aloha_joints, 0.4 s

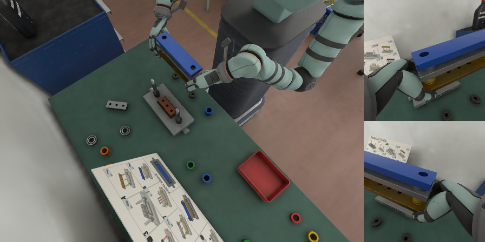R joints 18 26 -18 121 55 -82 72, 460 -101 995, 8 57 -82, 100 0 10, 39, tips 12 12 105, 20 67 105, 5 61 105. L joints 17 14 -15 121 51 -90 68, 459 76 995, 8 -56 -82, -100 -1 -9, 41, tips 13 -12 105, 19 -68 105, 5 -64 105. Torso joints 328. Base. Camera 693 358 1560, -18 -31 -93, -80 60 -5
[0.299, 0.239, -0.255, 2.104, 0.888, -1.566, 1.194, 0.51, 0.013, -0.012, 0.105, 0.019, -0.068, 0.105, 0.005, -0.064, 0.105, 0.322, 0.453, -0.307, 2.110, 0.967, -1.435, 1.258, 0.48, 0.012, 0.012, 0.105, 0.020, 0.067, 0.105, 0.005, 0.061, 0.105, 0.328, 0.000, 0.000, 0.000]

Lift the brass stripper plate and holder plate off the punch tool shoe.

[0.200, 0.239, -0.315, 2.116, 0.800, -1.458, 1.149, 0.32, 0.015, -0.024, 0.103, 0.020, -0.064, 0.104, 0.005, -0.058, 0.103, 0.205, 0.464, -0.316, 2.131, 0.918, -1.337, 1.178, 0.29, 0.015, 0.024, 0.104, 0.019, 0.060, 0.105, 0.005, 0.057, 0.104, 0.327, 0.000, 0.000, 0.000]
